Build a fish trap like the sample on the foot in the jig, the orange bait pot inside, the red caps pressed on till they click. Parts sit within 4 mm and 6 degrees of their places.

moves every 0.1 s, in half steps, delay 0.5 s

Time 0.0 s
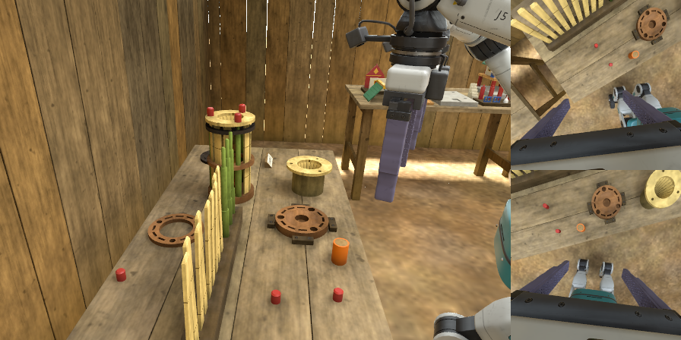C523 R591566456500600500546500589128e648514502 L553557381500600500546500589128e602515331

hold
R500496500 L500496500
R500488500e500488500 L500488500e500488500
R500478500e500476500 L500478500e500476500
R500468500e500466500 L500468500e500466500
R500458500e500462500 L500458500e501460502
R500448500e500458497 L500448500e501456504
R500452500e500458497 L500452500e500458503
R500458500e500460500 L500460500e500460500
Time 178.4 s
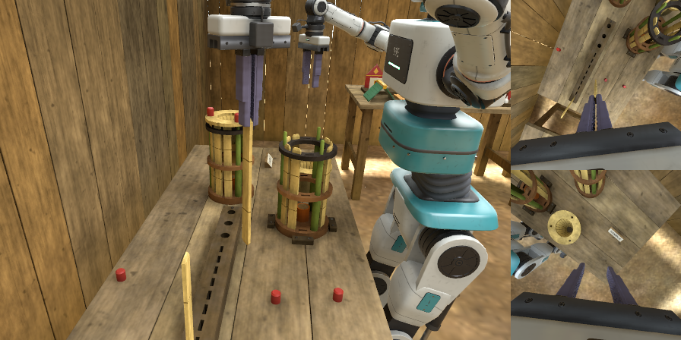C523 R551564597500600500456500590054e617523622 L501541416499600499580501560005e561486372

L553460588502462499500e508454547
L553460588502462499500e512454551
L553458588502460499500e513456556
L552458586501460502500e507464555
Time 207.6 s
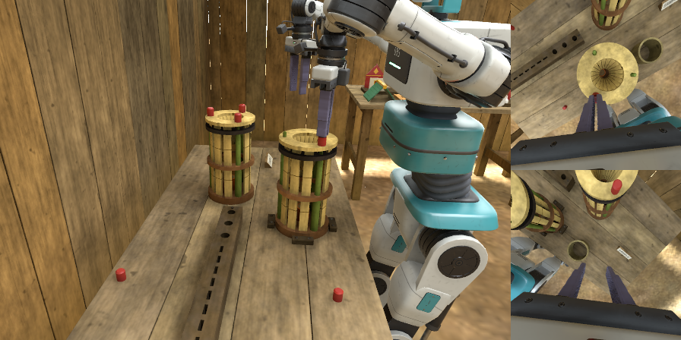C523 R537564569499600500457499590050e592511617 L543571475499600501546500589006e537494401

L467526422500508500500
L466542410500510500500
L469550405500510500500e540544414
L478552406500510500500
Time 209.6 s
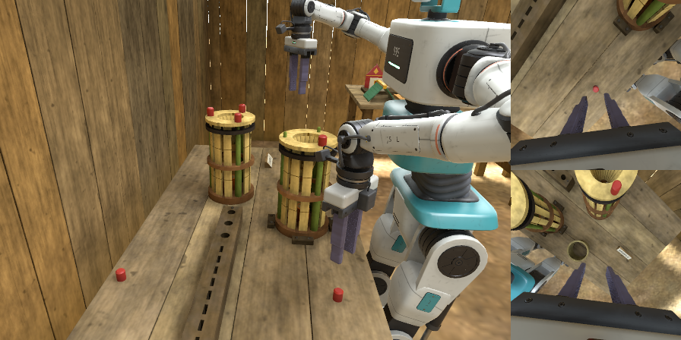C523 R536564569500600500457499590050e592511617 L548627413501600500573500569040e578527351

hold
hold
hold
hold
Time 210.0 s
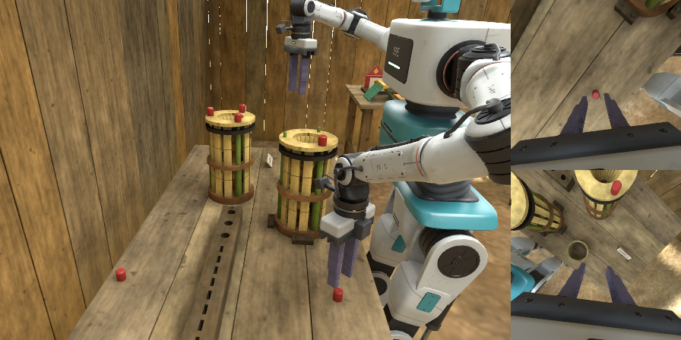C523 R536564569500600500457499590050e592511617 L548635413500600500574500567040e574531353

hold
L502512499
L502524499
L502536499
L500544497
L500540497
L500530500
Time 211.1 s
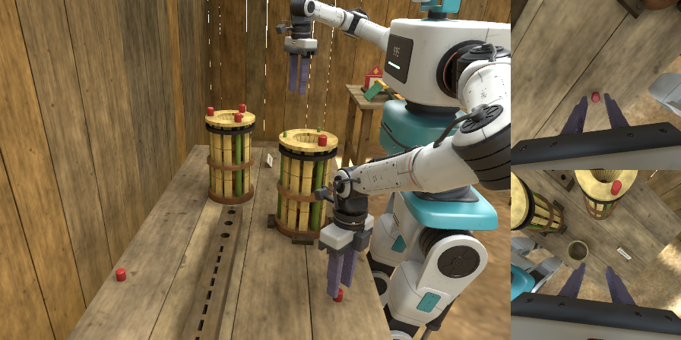C523 R536564569500600500457499590050e592511617 L548644413500600500574500567040e571534355

hold
hold
hold
hold
hold
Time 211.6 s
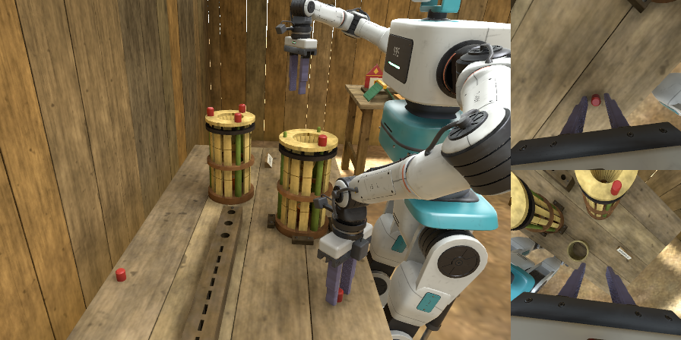C523 R536564569500600500457499590050e592511617 L548646413500600500574500567040e570535356

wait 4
L500486500
L498470501
L495446509
L487426520
L477416533
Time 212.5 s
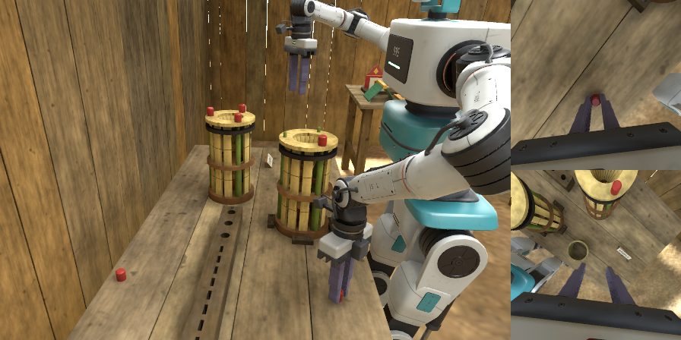C523 R536564569500600500457499590050e592511617 L548646413500600500574500567021e570535356

L469416544
L465418553
L464418555
L463420557
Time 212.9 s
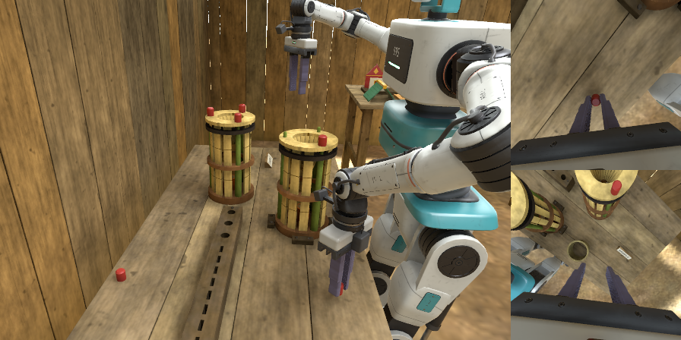C523 R536564569500600500457499590050e592511617 L547637414500600501574500567021e572531354

L463422557
L460422556
L460422556e450464544
L463422557e453460547
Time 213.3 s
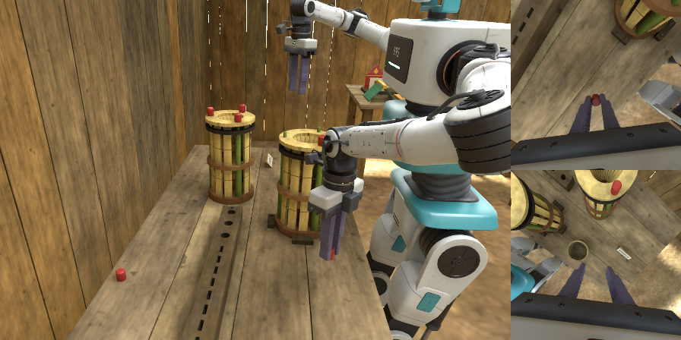C523 R536564569500600500457499590050e592511617 L539617426500600500574500567021e564527358

L463422557e457460549
L461422558
L461424558
L462424559
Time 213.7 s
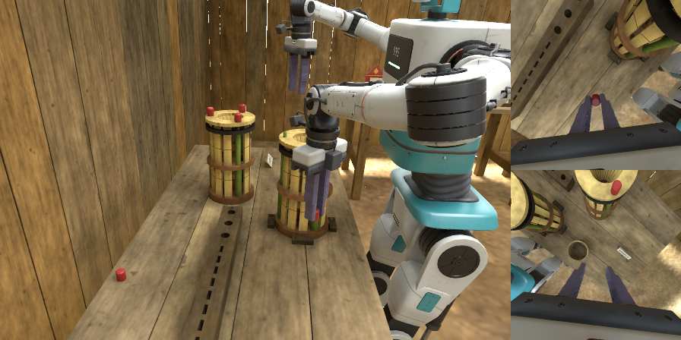C523 R536564569500600500457499590050e592511617 L532602436500600500574500567021e553521367

L466428564
L476438574
L486448587e470464582
L498464595e472468588
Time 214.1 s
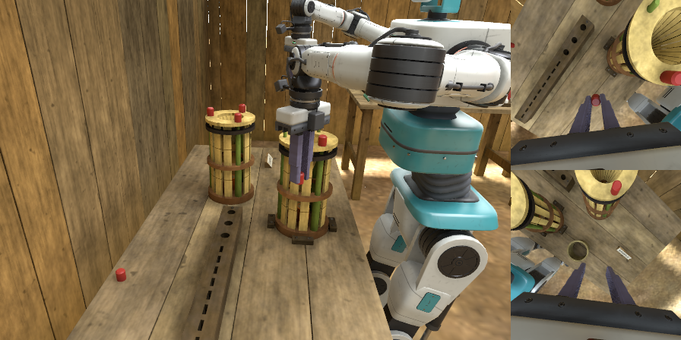C523 R536564569500600500457499590050e592511617 L523582451500600500574500567021e543512378

L507480601e474482588
L513498596e479490584
L515510585
L510518555
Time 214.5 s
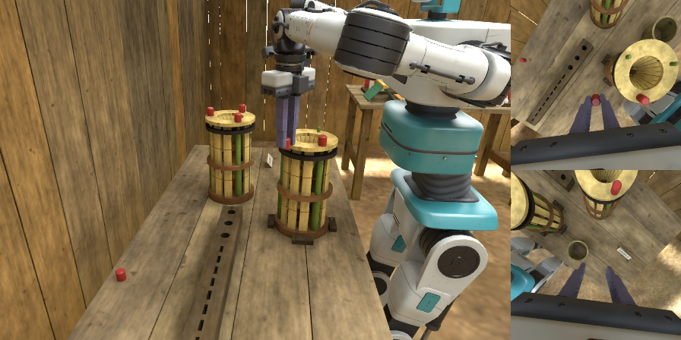C523 R536564569500600501457499590050e592511617 L518570464501600500574500567021e536505394

L505522526
L503514508
hold
L500500500
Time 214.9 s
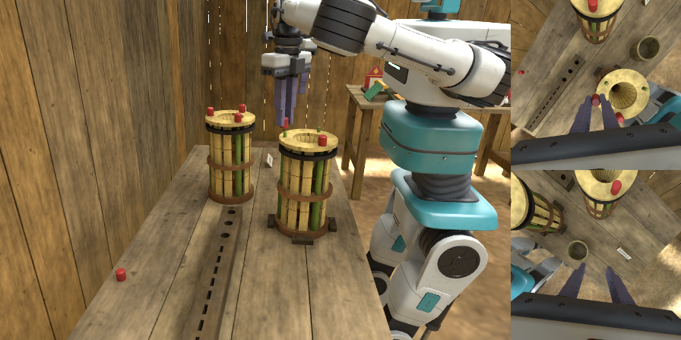C523 R536564569500600500457499590050e592510617 L520567487500600500574500567021e531502413

hold
hold
hold
hold
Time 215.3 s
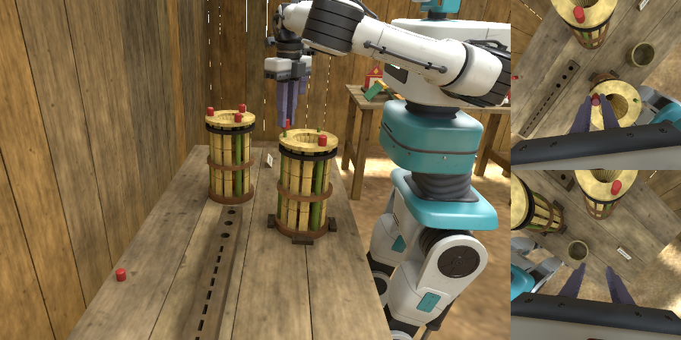C523 R536564569500600500457499590050e592511617 L521570491500600500574500567021e531503416

L500508500
L500516500
L500520500
L500520500
L500520500
L500516500
L500510500
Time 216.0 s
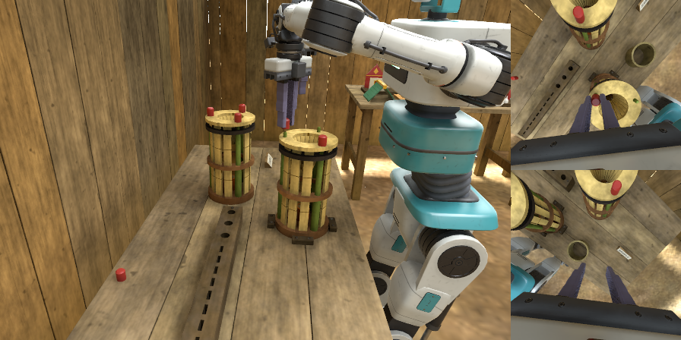C523 R536564569500600500457499590050e592511617 L520571491500600500574500567021e530504416

hold
hold
L500502500500500500510
hold
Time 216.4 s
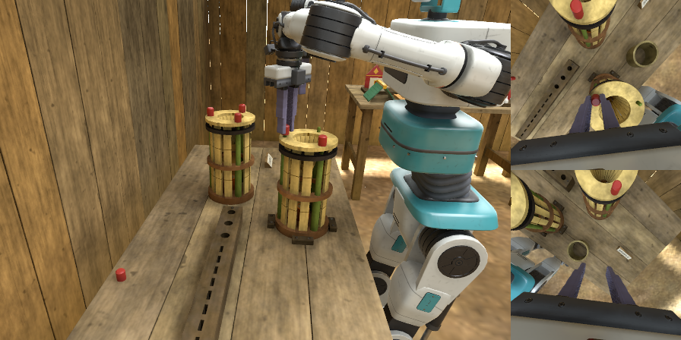C523 R536564569500600500457499590050e592511617 L520575491500600500574500567021e530506416

hold
hold
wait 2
L500492500
L498478501
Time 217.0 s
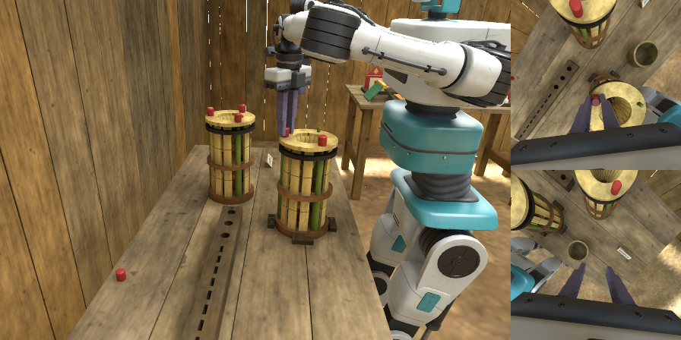C523 R536564569500600500457499590050e592511617 L520576491500600501574500567021e530506416

L497470500
L500468500
L500476500
L500488500
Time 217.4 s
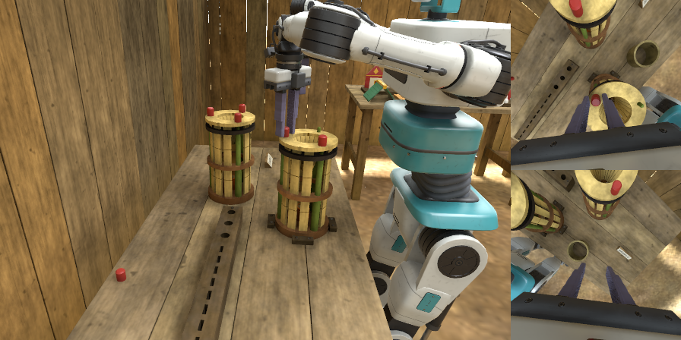C523 R536564569500600500457499590050e592511617 L521575491500600500574500567031e530506416

hold
hold
L500500500498500501477
hold
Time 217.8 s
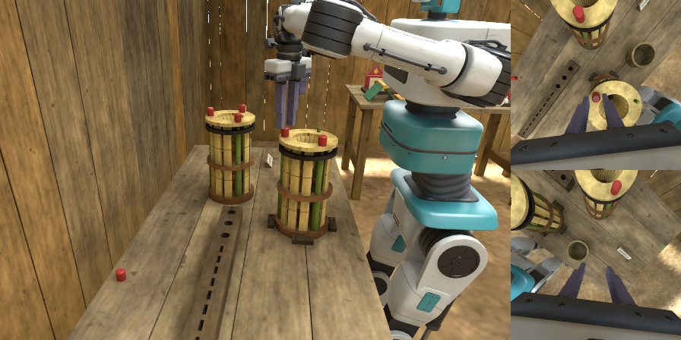C523 R536564569500600500457499590050e592511617 L520569491500600501574500567031e531504416

hold
hold
hold
hold
L500504500
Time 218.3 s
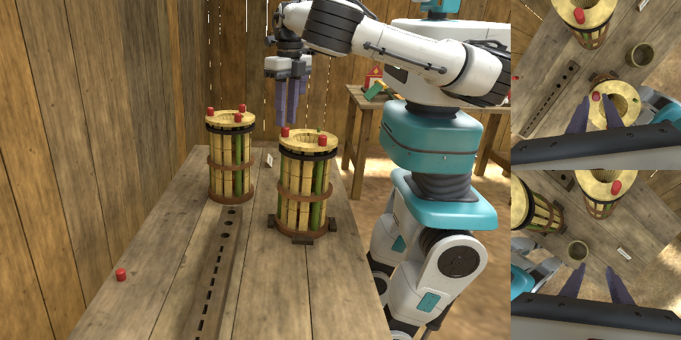C523 R536564569500600500457499590050e592511617 L520569491500600500574500567031e531503416

L500512500e500500500
L500518500e500502500
L500518500
L500520500
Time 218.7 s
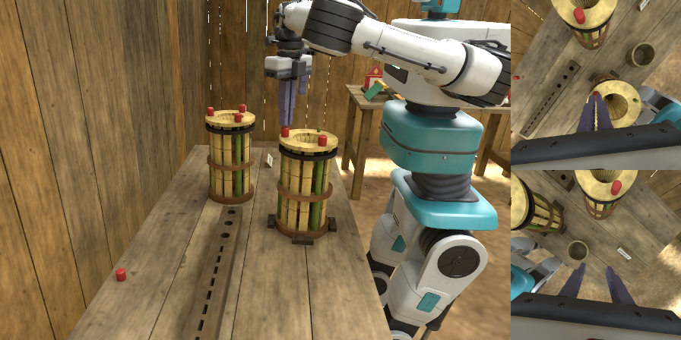C523 R536564569500600500457499590050e592511617 L520569491499600500574501567006e531503416

L502526499
L500532497
L500538497
L500540497
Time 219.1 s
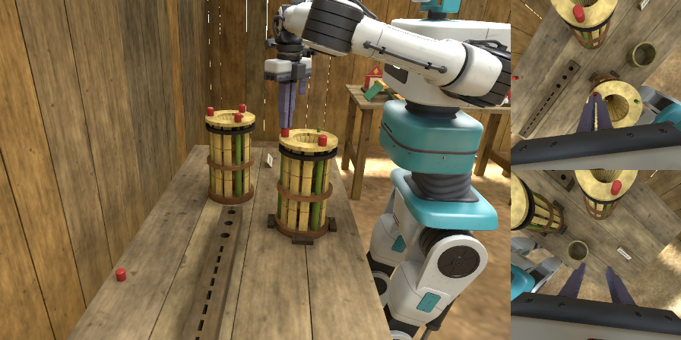C523 R536564569500600500457499590050e592511617 L520571491499600500574500567006e531503416

hold
hold
L501540494
hold
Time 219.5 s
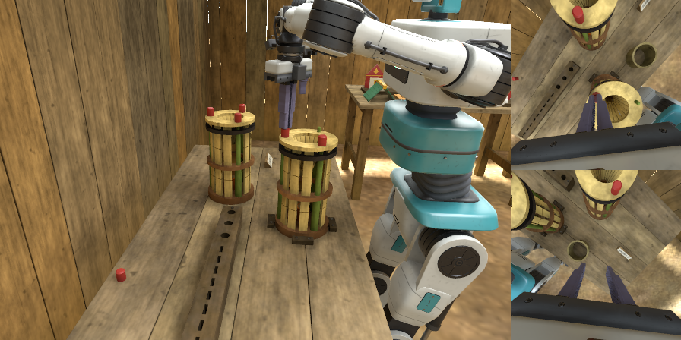C523 R537564569499600500457499590050e592511617 L520571491498600501574501567006e530504416

L501532494
L501520494
L499500496
L500472497499502498500
L493452485500508500534
L481456459500518500500
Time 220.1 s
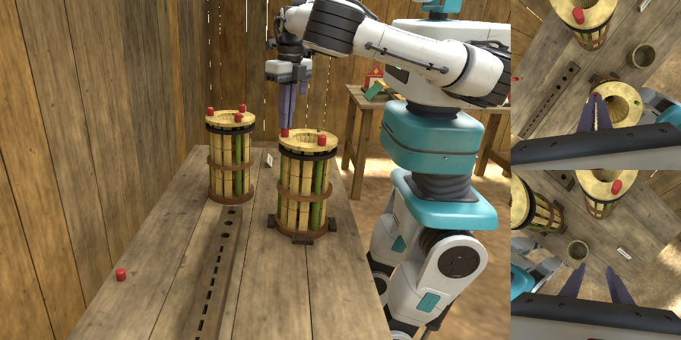C523 R537564569499600500457499590050e592511617 L520571491499600501574501567006e530504416

L469474433500528500500e510496444
L461490417500534500500e513504432
L459498411500534500500e515512431
L457502409499534498500e517516431
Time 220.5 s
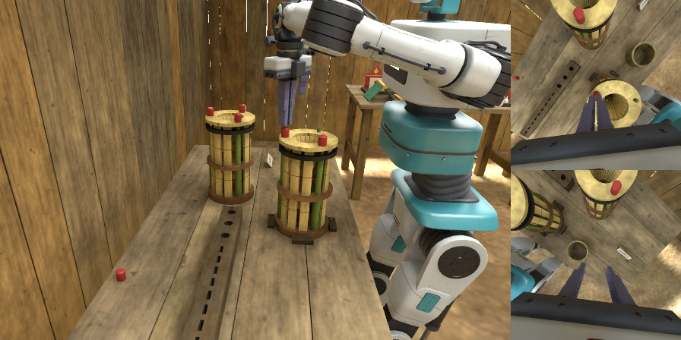C523 R536564569500600500457500590050e592511617 L520566490499600500576501565006e531502415

L457504409499536498500e519516437
L457506409500536500500
L457504409498536501500
L457502409498536501500
